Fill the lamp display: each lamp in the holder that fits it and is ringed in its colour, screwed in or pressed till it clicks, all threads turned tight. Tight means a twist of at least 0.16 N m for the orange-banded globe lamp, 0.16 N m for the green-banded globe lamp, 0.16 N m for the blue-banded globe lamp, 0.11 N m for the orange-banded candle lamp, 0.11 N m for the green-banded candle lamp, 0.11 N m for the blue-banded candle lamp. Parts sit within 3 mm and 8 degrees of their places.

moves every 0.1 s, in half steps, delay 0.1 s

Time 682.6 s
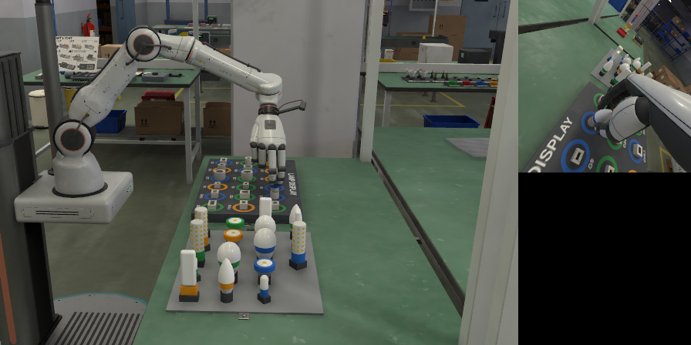C519 R515647656499600499504499400031t521540677i534592678m509592678r486561580l469559572e413546670

R498498500500480500500t500495500i500505500m500504500r500499502l500499502
R498498500500466500500t500496500i500503500r500496505l500499504
R498498498500450500500t500498499r500497509l500498504
R497496496500430500500i499500500l501498508
R498496498502416498500t501501500r500500504l501500505
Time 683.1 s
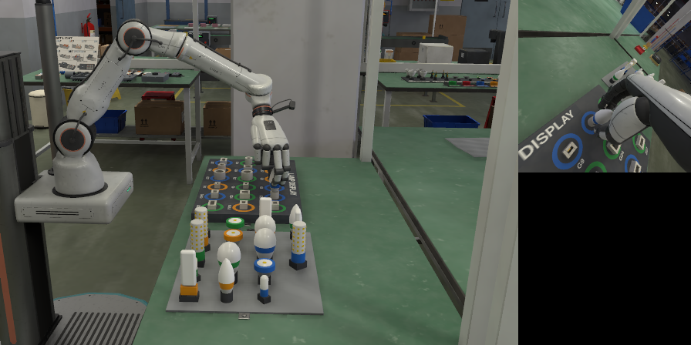C519 R515647656498600499536500407039t521536677i534596678m509596678r486557587l469557577e407541668

R496496499502410498500r500500503l500500504
R496496499502408498500r500500503l500500502
R498496498502422498500r500500503l501499503
R498496498502440498500r500500503
R498496498502452498500
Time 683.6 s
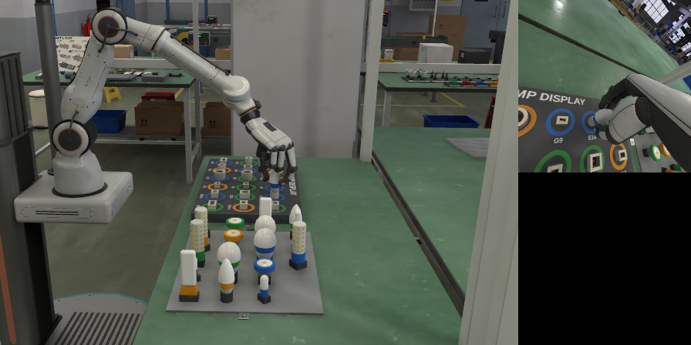C519 R514647656498600498591501459039t521537677i533596678m509597678r486557592l470556584e393533661

R498496498504460497500
R499498496504464497500
R499498496502468498500
R500498498502470500500
R498496498502472500500
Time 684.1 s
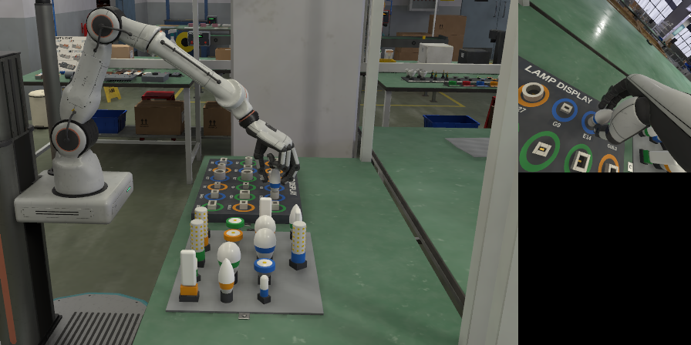C519 R514647656499600498600501494039t521537677i533596678m509597678r486557594l470556584e390532657

R498498498502472500500
R500498498502468500500
R500498498502464500500
R498498500502462500500
R498498500502456500500
